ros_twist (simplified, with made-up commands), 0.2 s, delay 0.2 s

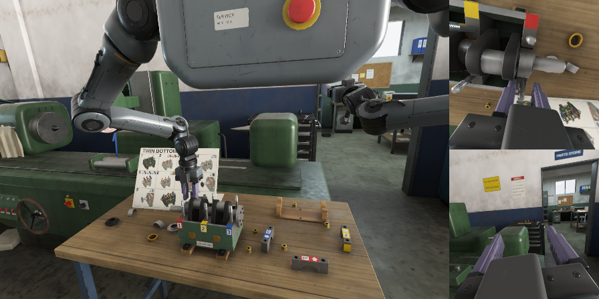R 535 -205 1333, 97 16 19, 14 -98 10, 80. L 304 329 946, -1 2 -100, 3 100 2, 31. Base. Camera -452 -49 1370, 92 28 -28, 27 -96 -5

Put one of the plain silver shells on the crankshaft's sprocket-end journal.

right_twist: {linear: {x: 0.000, y: 0.000, z: 0.000}, angular: {x: 0.00, y: 0.00, z: 0.00}}
right_gripper: {position: 0.080}
left_twist: {linear: {x: 0.000, y: 0.000, z: 0.030}, angular: {x: 0.00, y: 0.00, z: 0.00}}
left_gripper: {position: 0.032}
cmd_vel: {linear: {x: 0.000, y: 0.000}, angular: {z: 0.00}}
